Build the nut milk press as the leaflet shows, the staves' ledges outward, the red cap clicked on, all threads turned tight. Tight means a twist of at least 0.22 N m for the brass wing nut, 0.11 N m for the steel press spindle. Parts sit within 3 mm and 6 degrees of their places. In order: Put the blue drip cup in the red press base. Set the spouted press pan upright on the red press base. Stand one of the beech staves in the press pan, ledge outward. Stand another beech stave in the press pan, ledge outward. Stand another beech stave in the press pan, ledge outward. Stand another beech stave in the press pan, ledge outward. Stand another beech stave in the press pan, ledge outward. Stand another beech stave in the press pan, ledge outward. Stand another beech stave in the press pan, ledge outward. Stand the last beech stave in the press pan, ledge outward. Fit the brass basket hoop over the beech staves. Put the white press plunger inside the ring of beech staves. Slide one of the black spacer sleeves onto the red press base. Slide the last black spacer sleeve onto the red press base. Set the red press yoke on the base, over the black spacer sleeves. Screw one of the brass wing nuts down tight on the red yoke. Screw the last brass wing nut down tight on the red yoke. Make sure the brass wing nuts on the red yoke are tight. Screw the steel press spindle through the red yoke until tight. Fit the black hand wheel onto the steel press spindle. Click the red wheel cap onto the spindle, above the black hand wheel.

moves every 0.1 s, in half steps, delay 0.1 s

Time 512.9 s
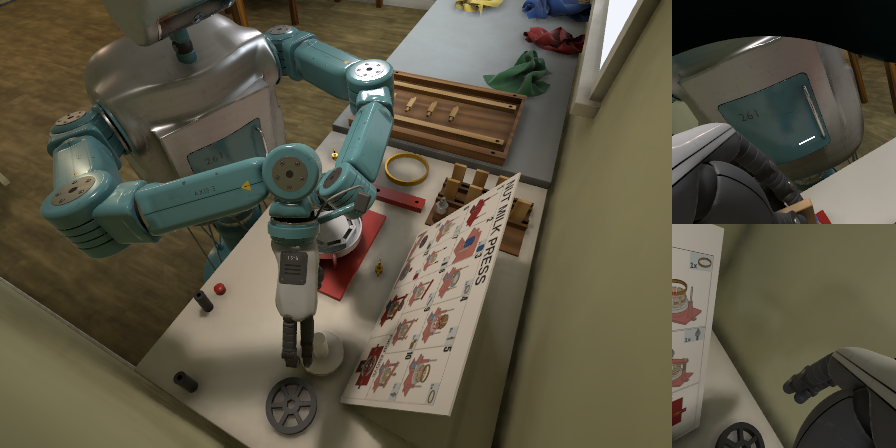C551 R485622304500600500488500401096t515488623i521605625m504606625e415586327 L480637381501592540586520453003t514463625i520446626m504444625e512598415

hold
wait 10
L499500498502498499500
L499502498503494498500
L499504498505494496500
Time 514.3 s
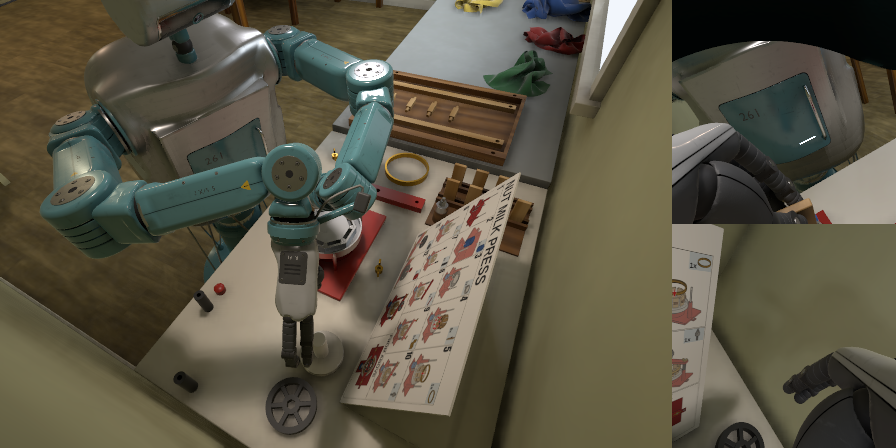C551 R485622304500600500488500401096t515488623i521605625m504606625e415586327 L479637381501591541586520454003t514463625i520446626m504444625e512598415

L500506500502496496500
L500506500
L501506502
L501504502499500498500
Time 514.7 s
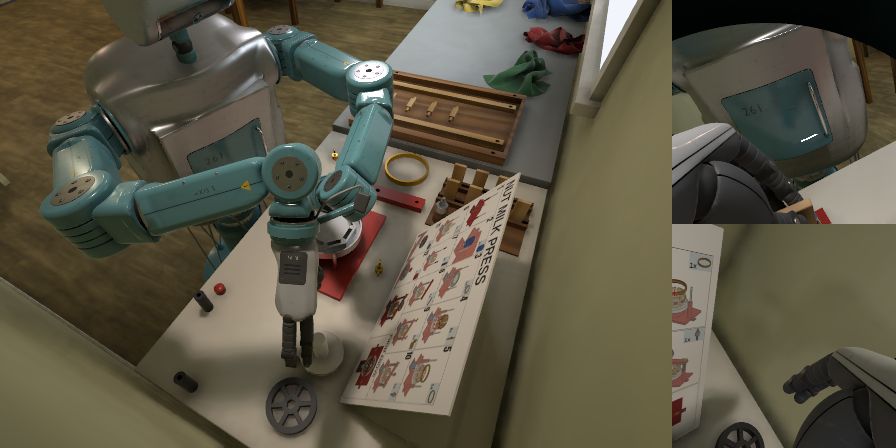C551 R485622304500600500488500401096t515488623i521605625m504606625e415586327 L479638381502591542588519456003t514463625i520446626m504444625e512598415

L498504501499500496500
L492504503496500491500
L489504505495500486500
L490504503497500485500
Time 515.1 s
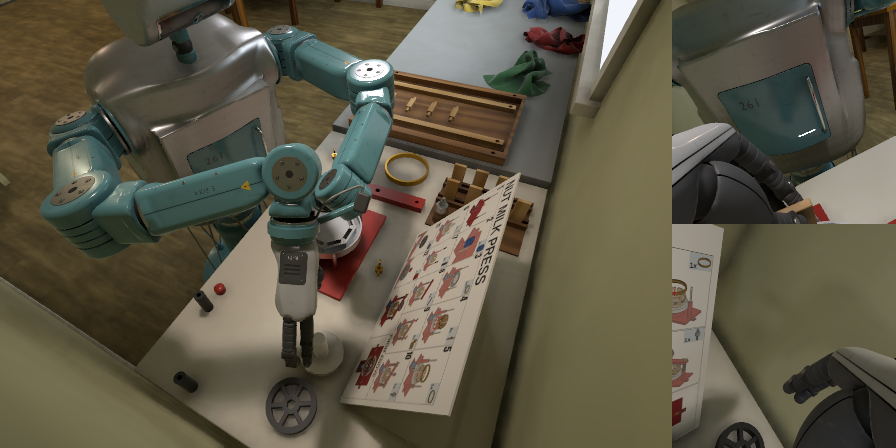C551 R485622304500600500488500401096t515488623i521605625m504606625e415586327 L479639381506591540589514456003t514463625i520446626m504444625e512598415

L488506501498500487500
L488508501501500487500
L490508500501498487500e492484496
L492508499499498488500e493488493
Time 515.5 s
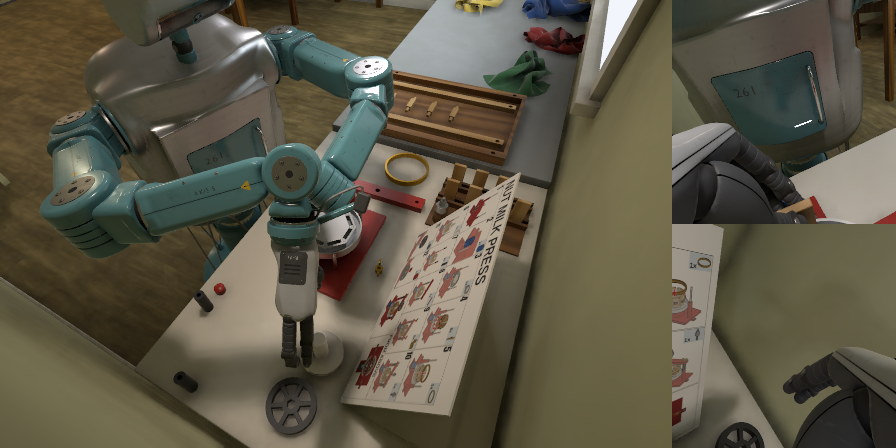C551 R485622304500600500488500401096t515488623i521605625m504606625e415586327 L477641381515590540590504456003t514463625i520446626m504444625e512596415

L493510500501498492500e495496496
L496512501501498494500e496504495
L499510498500498497500
L499510498500498497500
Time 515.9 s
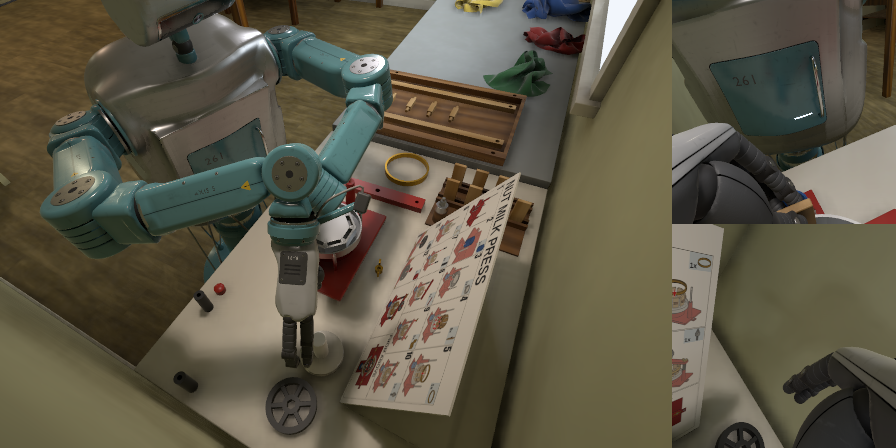C551 R485622304500600500488500401096t515488623i521605625m504606625e415586327 L476643381520589540590499457003t514463625i520446626m504444625e511595414

hold
Lt502486495i500509497m500503499
hold
hold
